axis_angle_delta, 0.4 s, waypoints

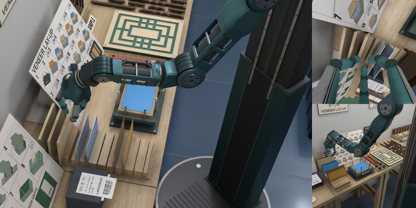R 527 -278 171, 16 -5 -99, -54 83 -13, 23, tips 0 -20 153, 17 10 152, -17 10 153. Base. Camera 1066 694 1487, -45 -48 -75, -78 62 7

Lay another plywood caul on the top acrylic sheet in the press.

position: 2.5 0.3 -0.9; rotation: -0.51 0.31 0.80 10.2; gripper: 2.3; thumb: 0.0 0.1 0.0; index: 0.0 0.0 0.0; middle: 0.0 0.0 0.0
